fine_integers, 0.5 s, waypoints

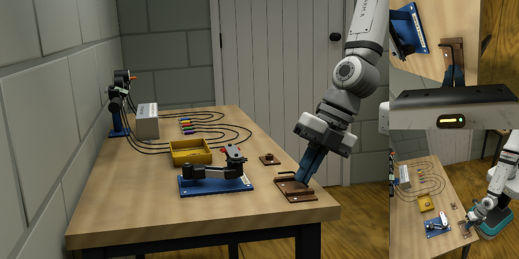R 613 153 30, 48 -11 -87, -83 27 -49, 3. Camera 1099 828 352, -35 -91 -25, -93 37 -7
61298,15349,3029,-16224,22204,-5513,304

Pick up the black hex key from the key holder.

64169,13399,9303,-10247,23424,-1150,0
